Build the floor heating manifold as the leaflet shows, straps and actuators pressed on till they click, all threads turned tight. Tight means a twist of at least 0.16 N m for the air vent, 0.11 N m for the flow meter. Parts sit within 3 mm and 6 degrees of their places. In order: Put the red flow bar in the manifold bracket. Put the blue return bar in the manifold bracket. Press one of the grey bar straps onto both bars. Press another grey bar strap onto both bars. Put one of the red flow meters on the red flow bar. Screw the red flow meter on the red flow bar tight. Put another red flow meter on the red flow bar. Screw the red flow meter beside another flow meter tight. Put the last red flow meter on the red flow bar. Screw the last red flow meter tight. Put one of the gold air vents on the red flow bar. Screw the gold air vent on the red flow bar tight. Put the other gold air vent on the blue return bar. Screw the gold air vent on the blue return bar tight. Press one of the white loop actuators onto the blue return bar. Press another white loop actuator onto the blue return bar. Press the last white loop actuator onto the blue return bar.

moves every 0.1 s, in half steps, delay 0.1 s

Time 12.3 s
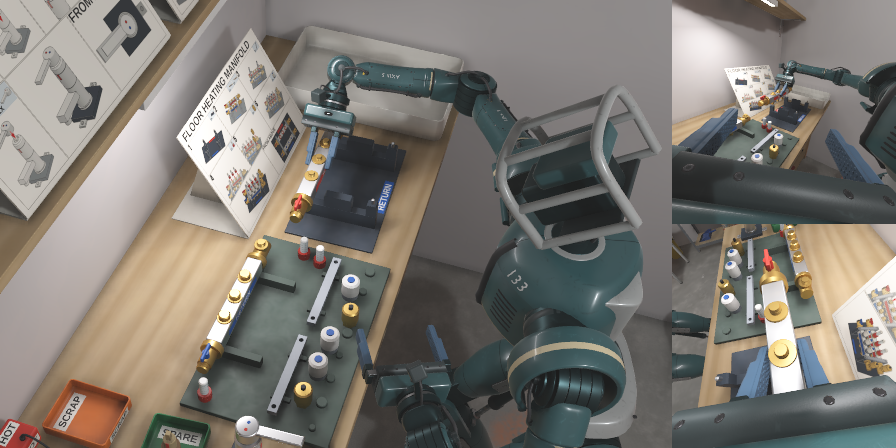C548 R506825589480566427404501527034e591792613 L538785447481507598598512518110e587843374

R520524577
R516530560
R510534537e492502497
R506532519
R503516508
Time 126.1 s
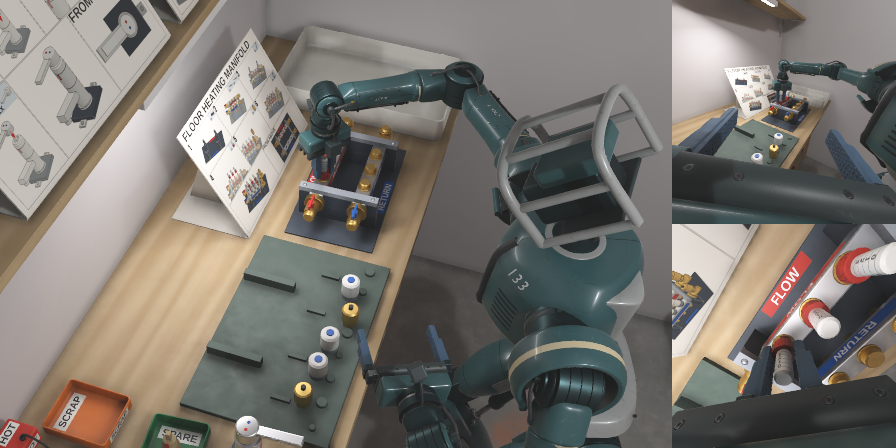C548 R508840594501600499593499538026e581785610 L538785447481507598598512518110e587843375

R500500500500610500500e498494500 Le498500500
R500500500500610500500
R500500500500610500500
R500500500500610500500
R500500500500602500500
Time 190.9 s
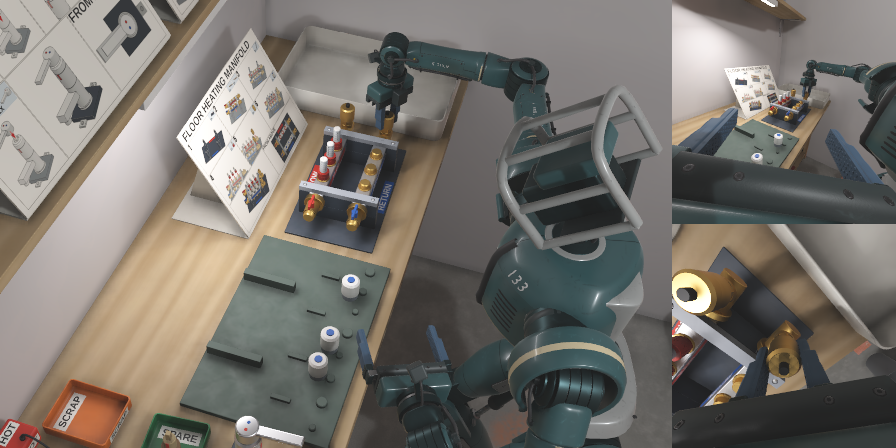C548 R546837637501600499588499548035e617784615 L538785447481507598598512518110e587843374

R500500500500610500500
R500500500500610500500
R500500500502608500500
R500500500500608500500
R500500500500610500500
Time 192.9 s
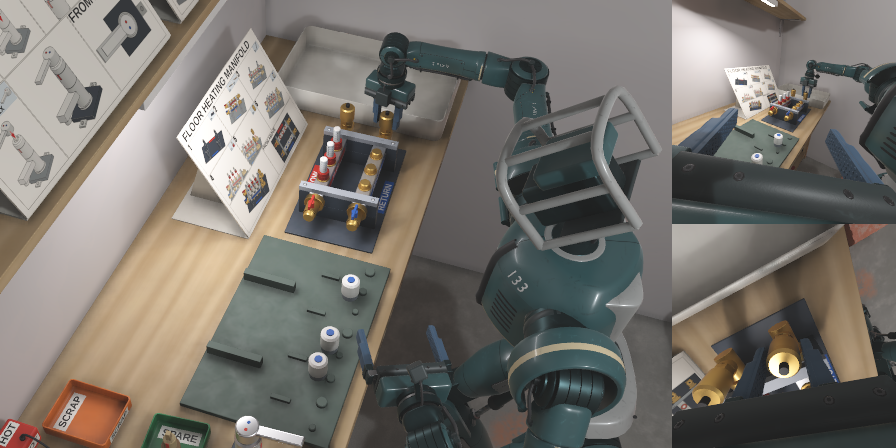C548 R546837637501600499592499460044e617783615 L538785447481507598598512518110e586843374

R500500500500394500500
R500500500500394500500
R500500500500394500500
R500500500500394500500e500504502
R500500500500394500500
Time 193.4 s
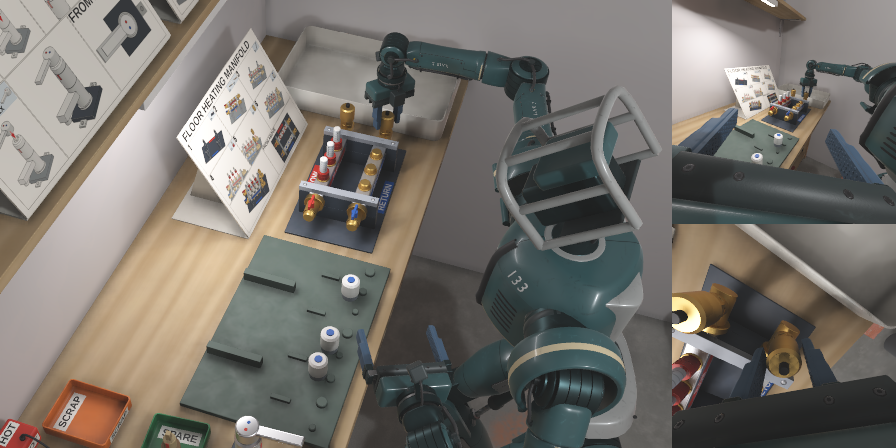C548 R546837637501600499577499564044e617783615 L538785447481507598598512518110e586843374

R500500500500394500500
R500500500500394500500
R500500500500394500500
R500500500500394500500
R500500500500394500500
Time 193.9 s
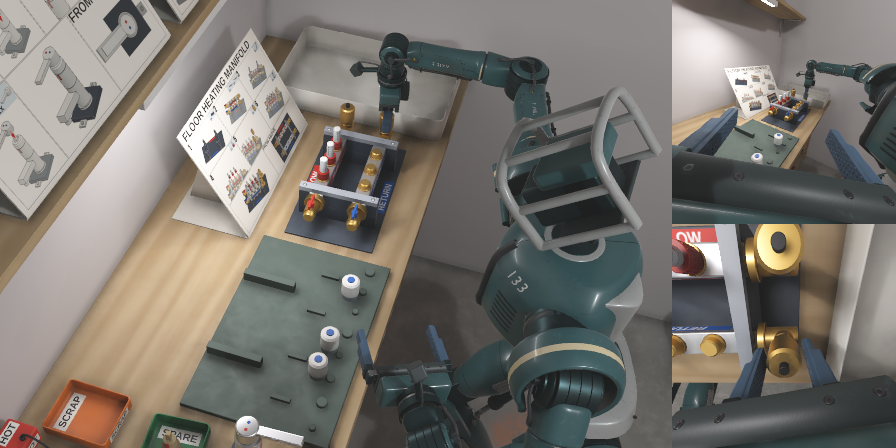C548 R546837637501600500486500599044e618783615 L538785447481507598598512518110e586843374

R500500500500396500500
R500500500500394500500
R500500500500394500500e500506502
R500500500500394498500
R498500500500394498500
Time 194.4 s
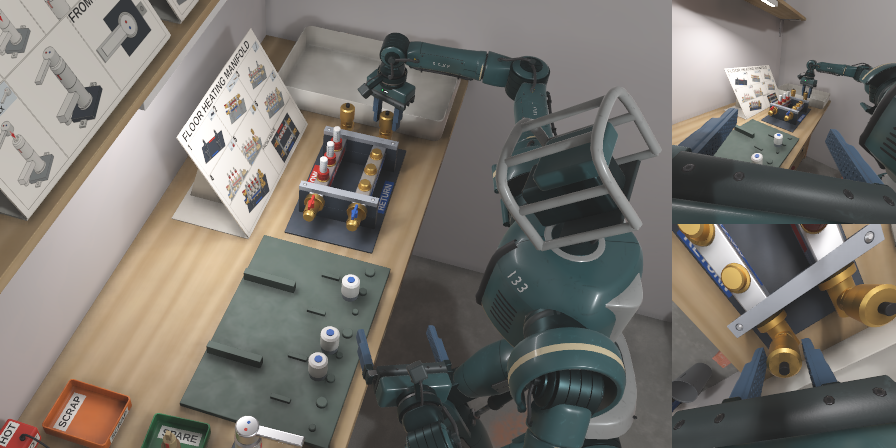C548 R546837637501600500409501542044e618784615 L538785447481507598598512518110e586843374

R500500500500408500460
R500500500498480500460
R500500500500558500489
R500500500500594500500
R500500500500602500500
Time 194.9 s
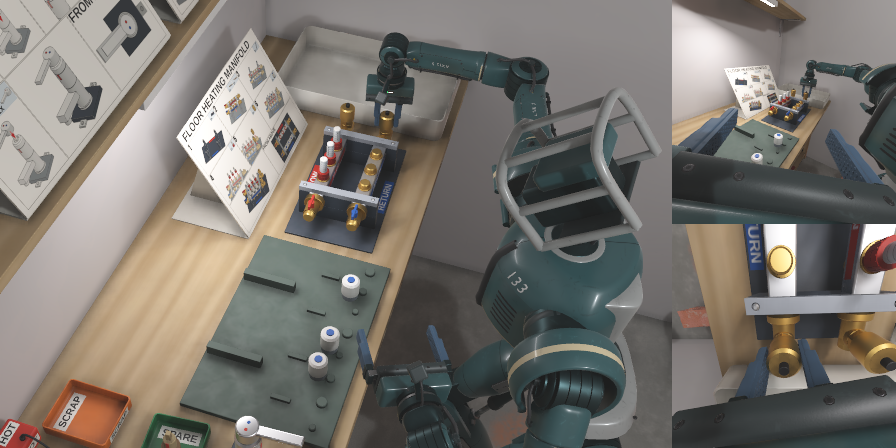C548 R546837637501600500403501525035e617783615 L538785447481507598598512518110e586843374

R500500500500602500500
R500500500500600500500
R500500500500598500500
R500500500500600500500
R500500500500602500500e500506500 Le502500500
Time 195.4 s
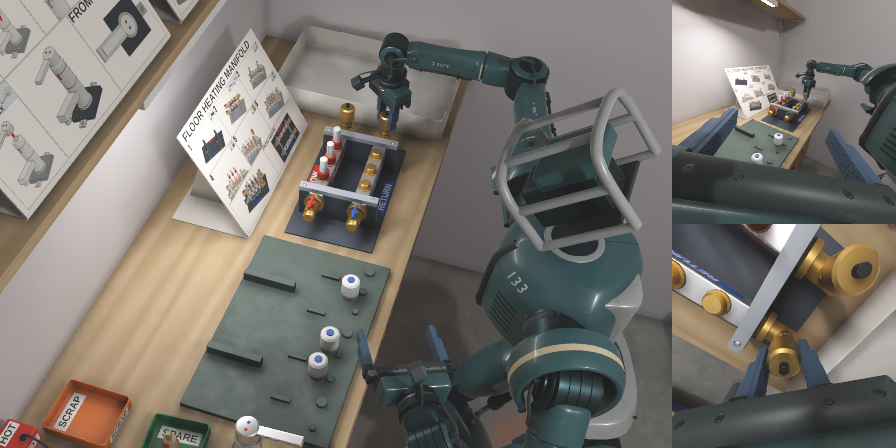C548 R546837637501600499464501593035e617783615 L538785447481507598598512518110e586843374

R500500500500600500500
R500500500500600500500
R500500500500600500500
R500500500500600500500
R500500500502600500500
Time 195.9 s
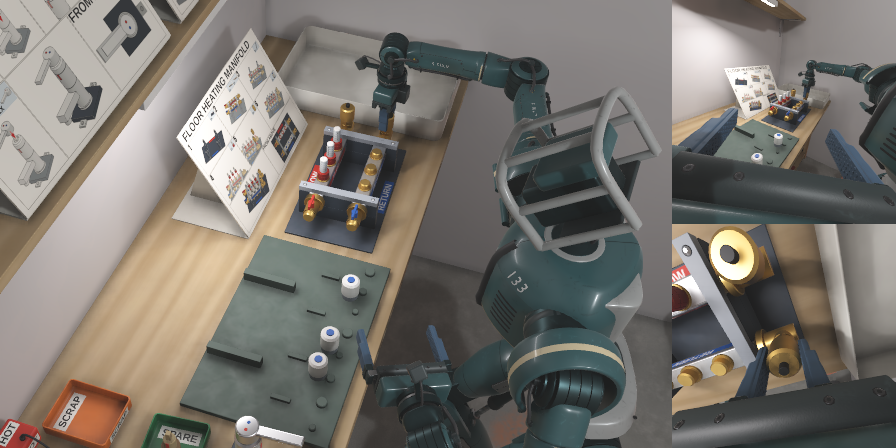C548 R546837637501600499555500583035e617784615 L538785447481507598598512518110e586843374

R500500500502600500500
R500500500500600500500
R500500500500600500500
R500500500502600500500
R500500500502600500500
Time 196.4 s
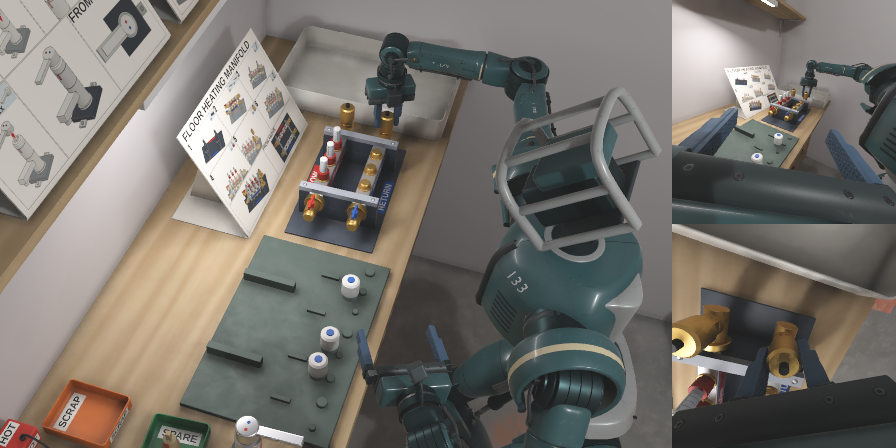C548 R546837637501600499600499503035e618783615 L538785447481507598598512518110e586843374

R500500500500600500500e500506500 Le502500500
R500500500500600500500
R500500500500596500500
R500500500500574500500
R500500500500548500500
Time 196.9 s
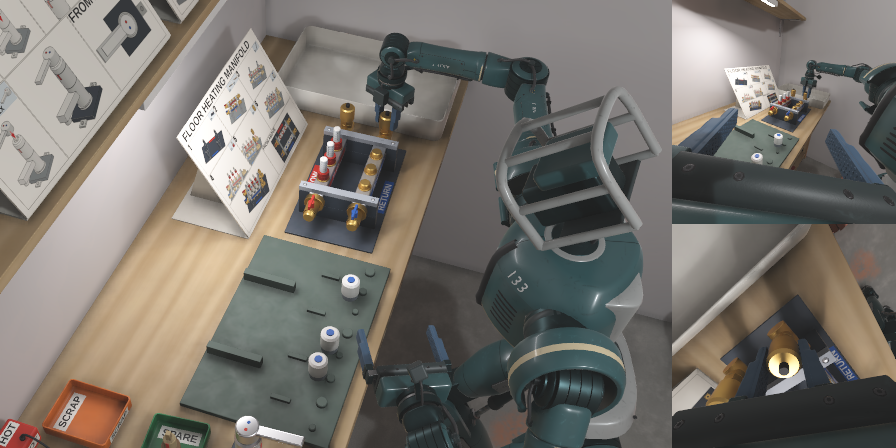C548 R546837637501600499563499423035e618784615 L538785447481507598598512518110e586843374

R500500500500524500500
hold
R500500500500502500500
hold
R500500500500504500500
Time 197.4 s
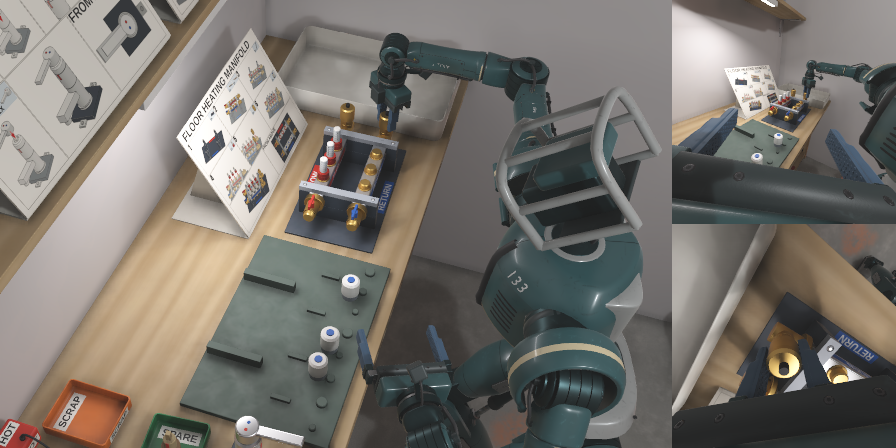C548 R546837637501600499551499414035e618784615 L538785447481507598598512518110e586843374

R500500500500516500500
R500500500500526500500
R500500500500518500500
hold
hold
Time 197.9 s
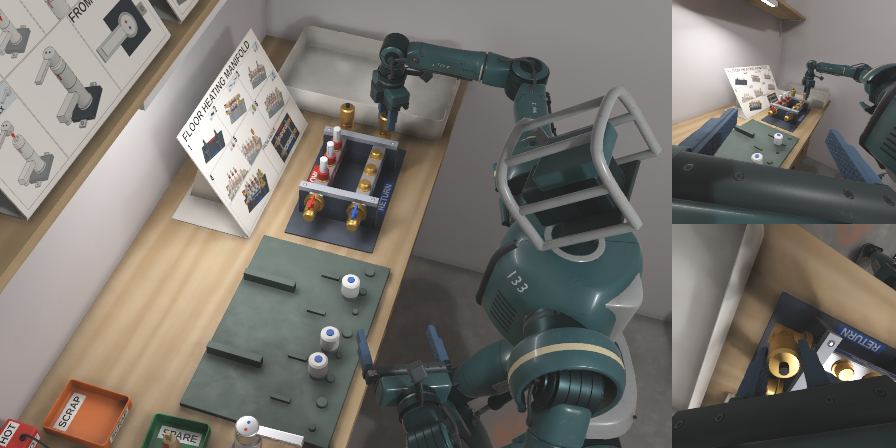C548 R546837637501600499539499408035e618783615 L538785447481507598598512518110e586843374

R500500500500516500500
R500500500500528500500
R500500500500522500500
hold
hold
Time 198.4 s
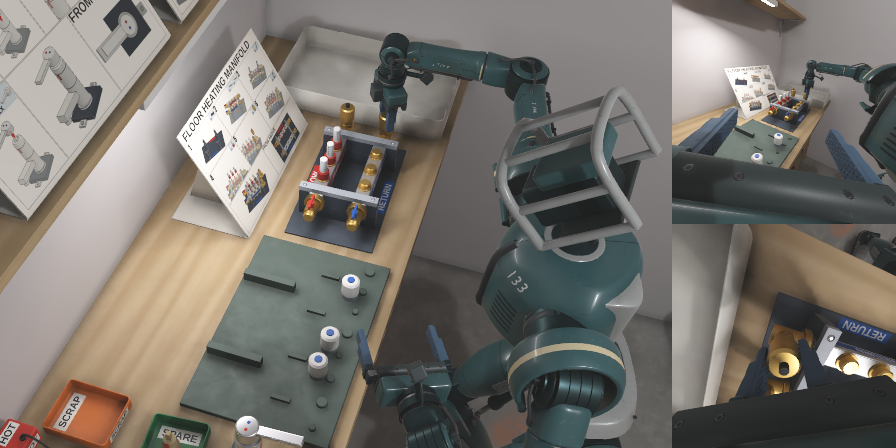C548 R546838637501600499527499404035e618783615 L538785447481507598598512518110e586843374

R500500500500502500510
hold
hold
hold
R500496500
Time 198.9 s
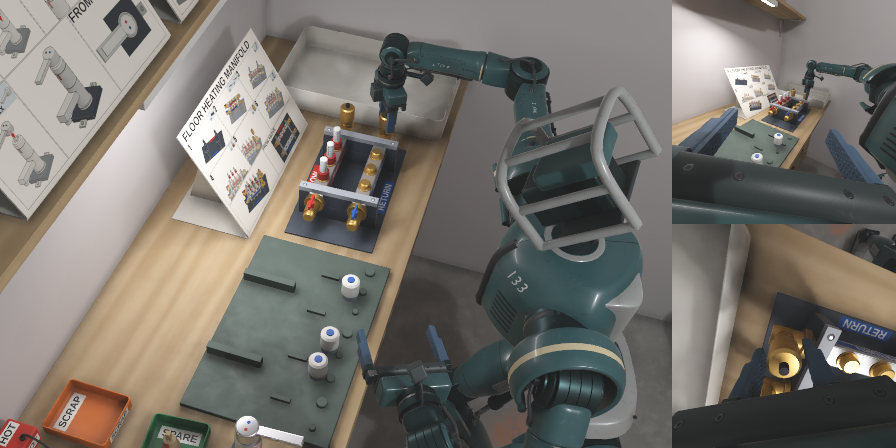C548 R546838637501600499526499403045e618783615 L538785447481507598598512518110e586843374

R500474500
R498448498500496498509
R498436482503476494500
R494436461505456490500
R489458436505442488500
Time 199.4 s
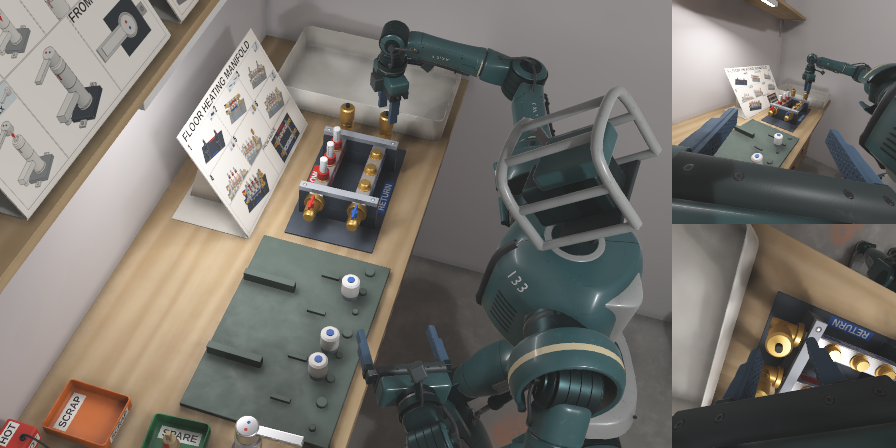C548 R546824633504600502542500409054e615784615 L538785447481507598598512518110e586843374

R484486420507436489500
R483504412509434489500
R483510412509434489500
R481512414511434491500
R481514414511434493500
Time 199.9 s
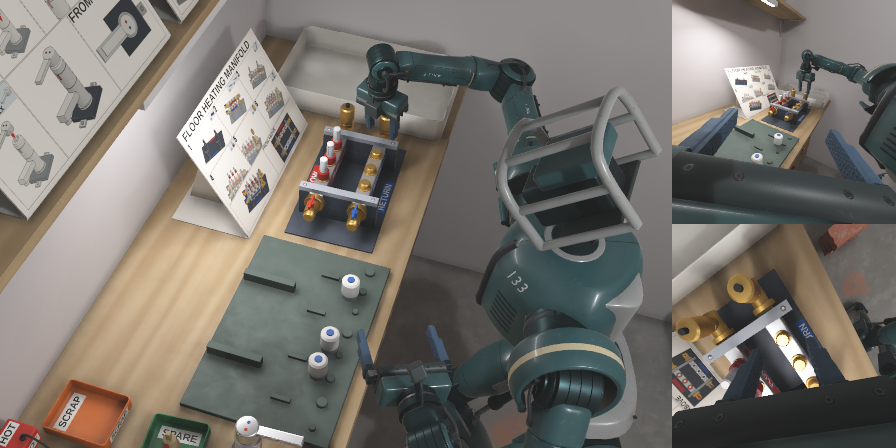C548 R541824610509598515588499452054e608786615 L538785447481507598598512518110e586843374

R481514412513434495500e462506500
R479514411512436497500e456504495
R477514411512436499500e450506495
R475514411512434499500e446510492
R475512411514434501500
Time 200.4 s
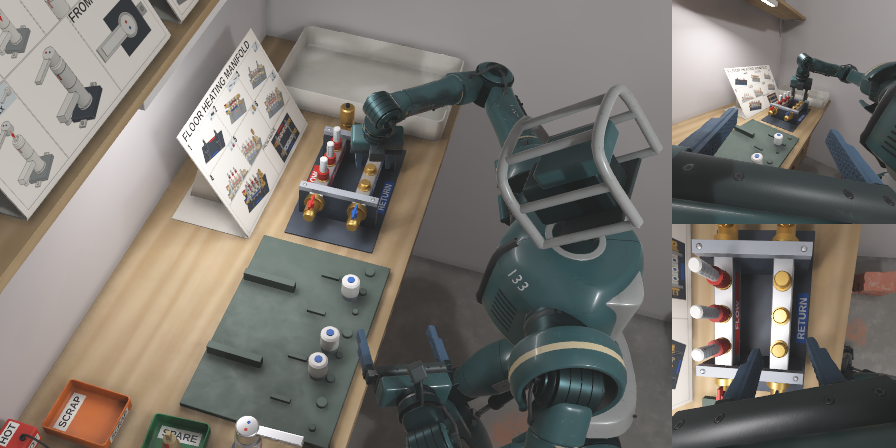C548 R535828585497595530599499513054e595788614 L538785447481507598598512518110e587843374

R475512411514434503500
R475514409512434505500
R473514409509434507500
R474512407509434509500
R474512407509436509500
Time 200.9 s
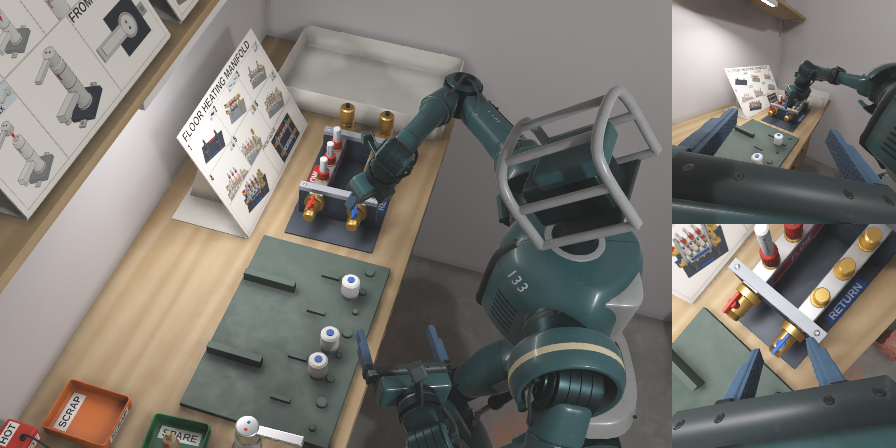C548 R527832560471591531572499570054e579792608 L538785447481507598598512518110e586843374

R476512405507436511500e449508471
R476512403505434513500
R476512403505434513500
R476512405503436512500
R478510405501438512500
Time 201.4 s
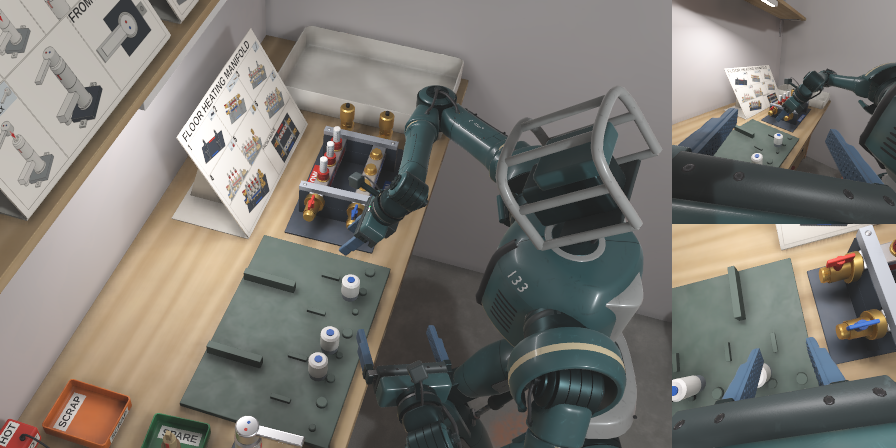C548 R520835534448585510518499598054e566796601 L538785447481507598598512518110e586843374

R481510408499440514500
R481510410499442514500e480508484
R483510412497442512500
R485510416495444510500
R486510418495446510500
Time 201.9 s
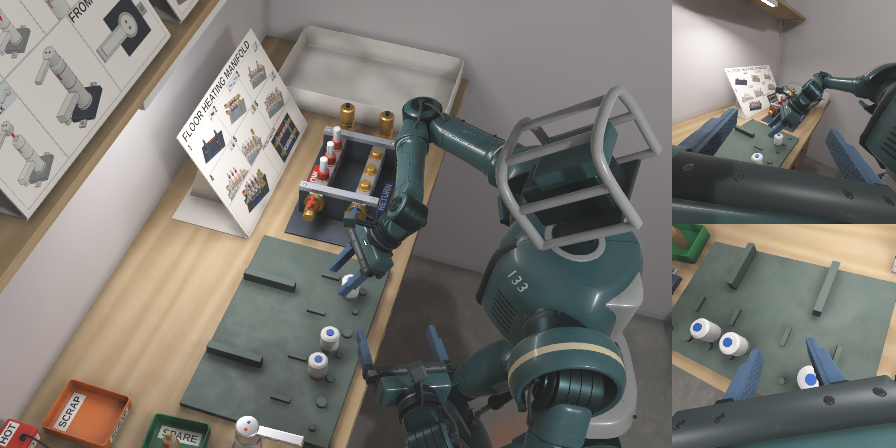C548 R515838508442578477463500593054e560799595 L538785447481507598598512518110e587843374

R488510420493448509500
R488508424493452509500
R491510437493458507500e486502484
R493512447493464505500
R496516463494472503500
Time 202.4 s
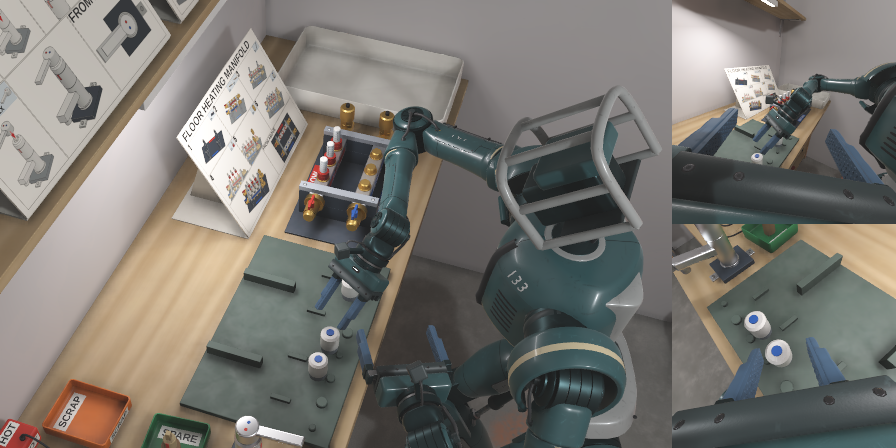C548 R512841489452572449427500568054e555801590 L538785447481507598598512518110e587843374

R498518480496478502500
R501512492
R500504498
hold
hold
R500518500
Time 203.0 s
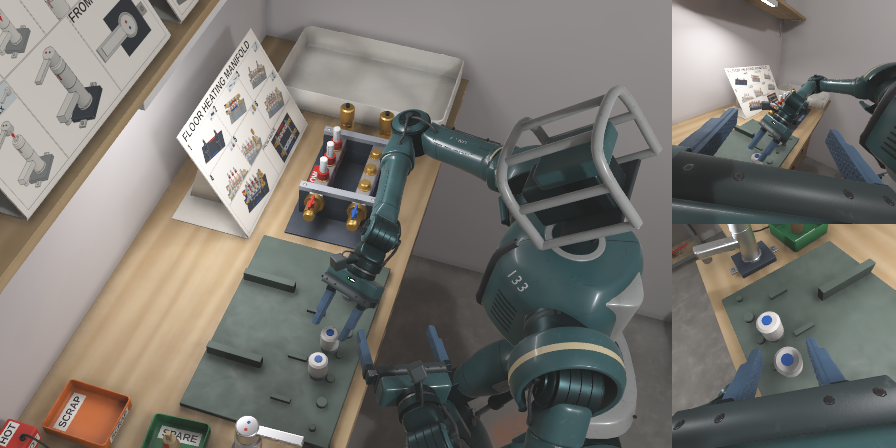C548 R512843486457570443421501561054e555802590 L538785447481507598598512518110e587843374

R500536500500498500500
R500542500
R498538500
R500530500
R500520500
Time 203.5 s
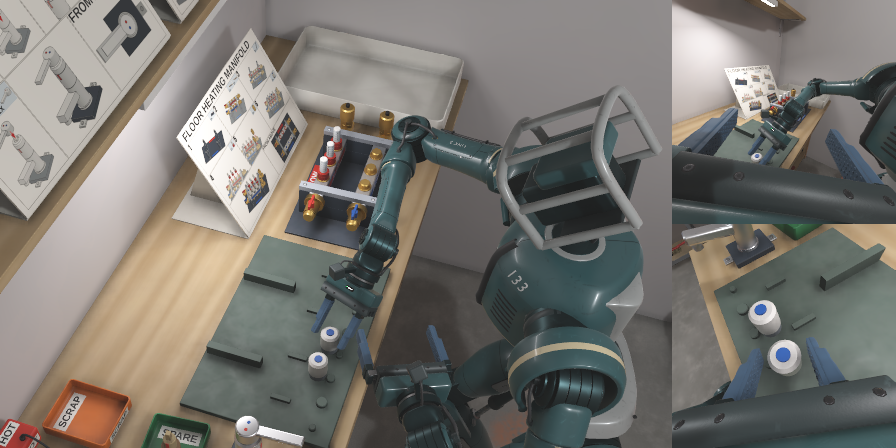C548 R512852486458570443420501560054e557808589 L538785447481507598598512518110e587843374

R500510502
hold
R500500500
R500500498498500500460
R500500500498500500460
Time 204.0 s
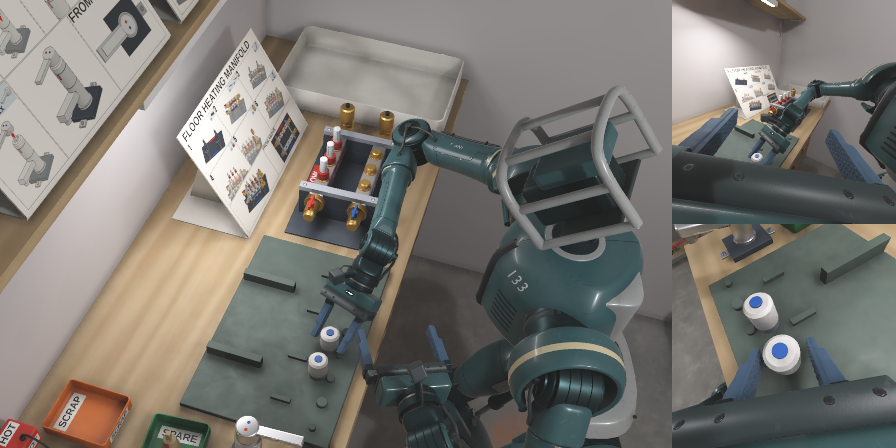C548 R512854486458570443420501560054e557809589 L538785447481507598598512518110e587843374

R500500502500500500460
R500500500500500500460
R500500500500500500490
R500500500500500500490
R500500500500500500490
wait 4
R500474502500502500500
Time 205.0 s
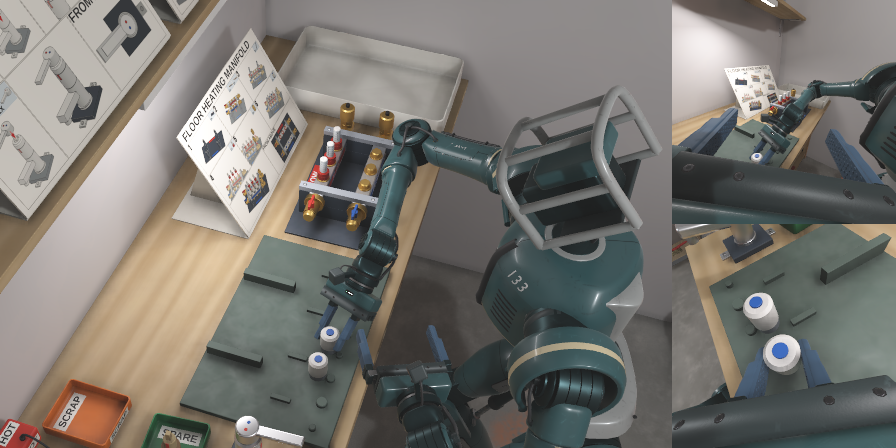C548 R512854486457570443420501560036e557809589 L538785447481507598598512518110e587843374

R501446508500506500500e495468510
R505432531500510500500
R510432557500512500500
R514440578500512500500
R517454590500514500500
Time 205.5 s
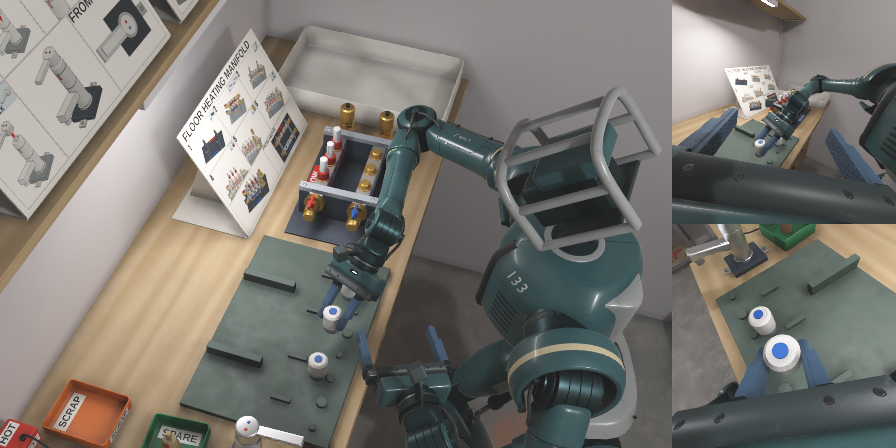C548 R513839495453570446425501566036e564799598 L538785447481507598598512518110e586843374

R518468598500514500500
R518476600500514500500
R518480600502514500500
R519482603502514500500
R519484603500514500500
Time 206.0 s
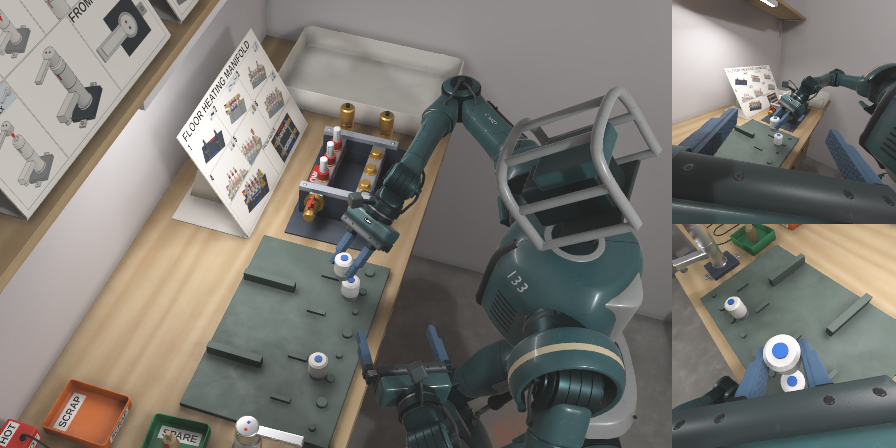C548 R519831523446570453435500576036e592791613 L538785447481507598598512518110e586843374

R520484601500514500500
R517484602500514500500
R517484602500514500500
R519484603500514500500
R520484601500514500500e590488487
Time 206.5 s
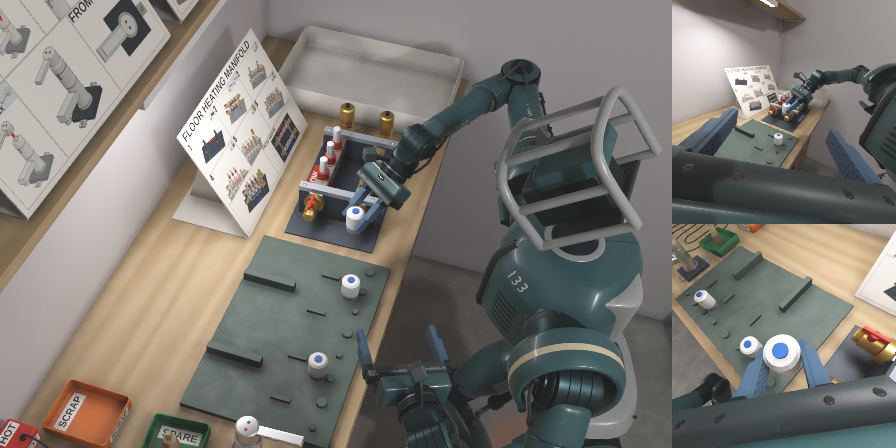C548 R524827551440570461445500584036e622783614 L538785447481507598598512518110e586843374

R519484603500514500500
R519484603500514500500
R519484603500514498500
R519484603500514498500
R519486603502514500500e544506482
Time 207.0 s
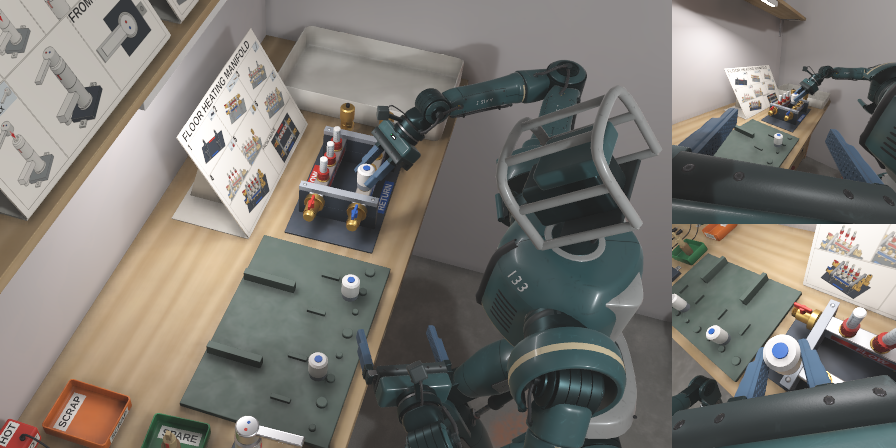C548 R530822579436570469457501590036e641781609 L538785447481507598598512518110e587843374

R519490603502514500500e534510485
R518498600500514500500e525506489
R518508598500514500500e517506492
R516524582500512500500
R512536562500510500500
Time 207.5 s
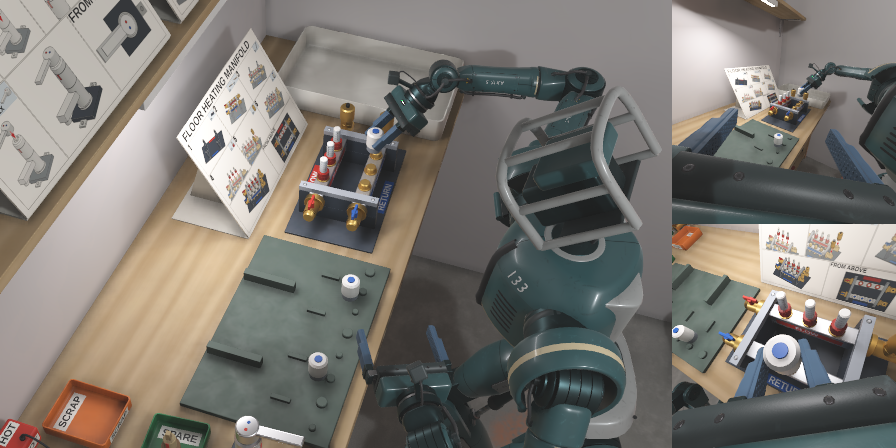C548 R536822607432570477469501595036e647784606 L538785447481507598598512518110e586843374

R508540537502508500500
R504536519502506500500
R501522506
R500508500
hold
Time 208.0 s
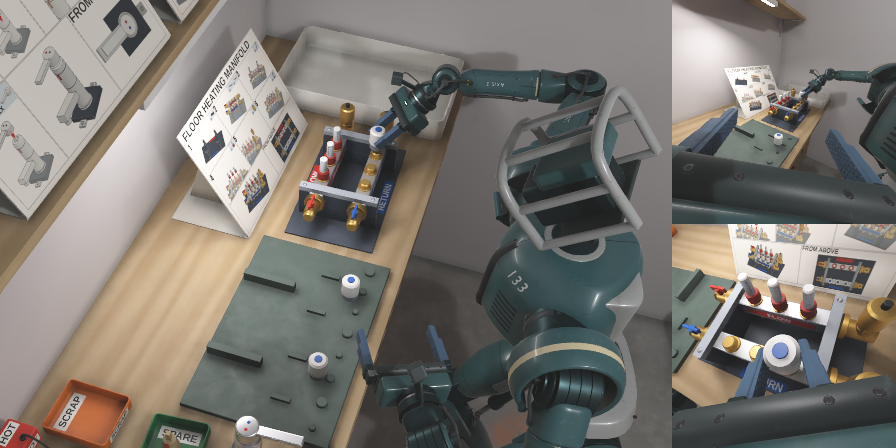C548 R537830614431570481474500596036e648784606 L538785447481507598598512518110e586843374

hold
R500510500498502500500
R502518498
R502520498
R500518500
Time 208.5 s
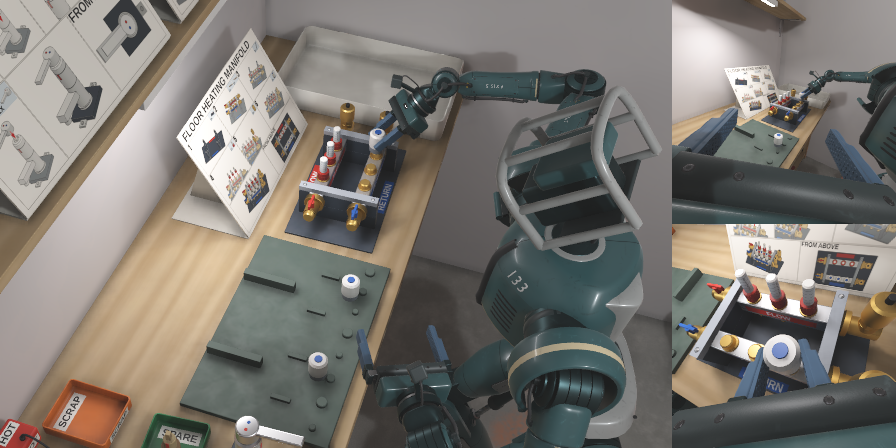C548 R537832614431570481475501597036e648784606 L538785447481507598598512518110e586843374

R500514500
R500512500
R500514500
R500516498500500498500
R502524498500500496500
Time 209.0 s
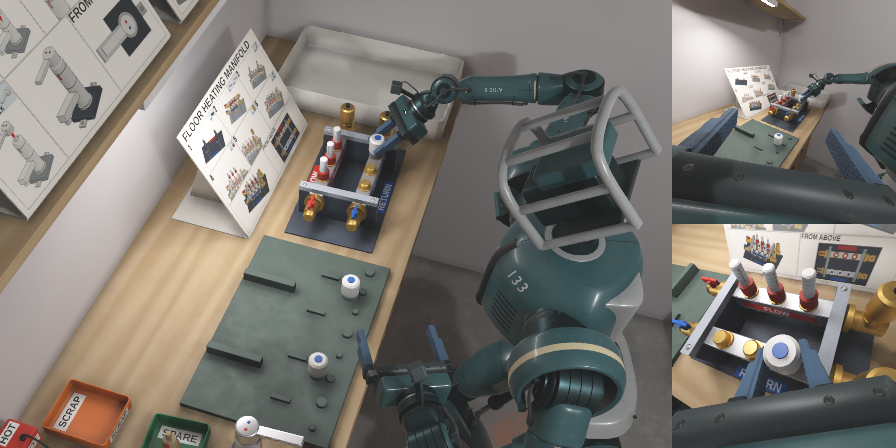C548 R537836614431570482475500597036e647784606 L538785447481507598598512518110e586843374

R502534498501500494500
R502540498e491510505
R502546500e489508505
hold
R500542498
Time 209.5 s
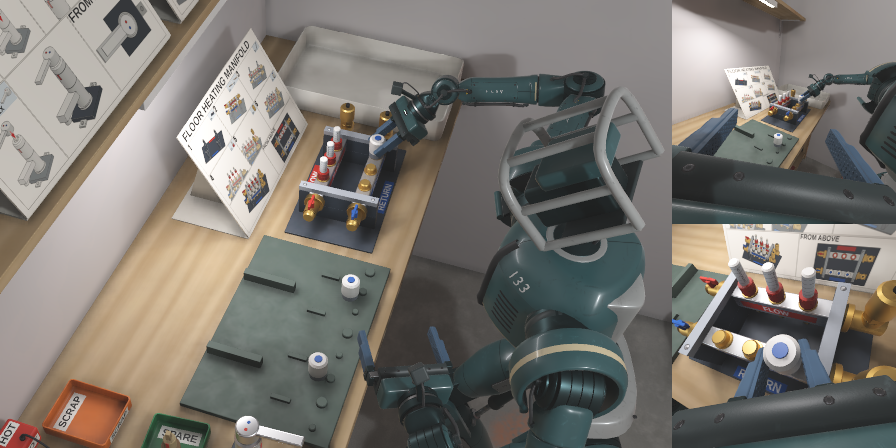C548 R537836614430569482475500597036e647784606 L539785447481506598598512518110e587843374

R500530498
R500516498498498496500
R500506498
R500496498
R500494498498500498500
